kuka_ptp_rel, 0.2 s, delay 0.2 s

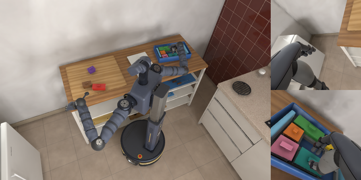R joints 118 135 -96 83 73 -62 -8, 135 -799 104, 3 -5 -100, 70 -71 5, 21, tips 15 29 124, 23 66 125, 6 65 125, -10 40 60, -22 40 54. L joints 93 97 -72 127 -102 77 -140, 418 414 243, 0 0 -100, -99 -15 0, 96, tips 15 12 123, 21 -106 124, 4 -106 125, -13 -107 122, -28 -104 102. Torso joints 702. Base. Camera -410 842 1572, 32 -52 -79, -84 -54 1

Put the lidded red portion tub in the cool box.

R: PTP_REL {A1 0.26, A2 0.27, A3 -2.16, A4 8.37, A5 -5.07, A6 -1.36, A7 9.73}
R: GRIP(23.6)
R: SET_ring({ring_x 0.0, ring_y -0.1, ring_z 1.6})
L: PTP_REL {A1 0.16, A2 -0.11, A3 0.22, A4 -0.10, A5 0.20, A6 0.32, A7 -0.07}
SET_torso({t1 -1.8})
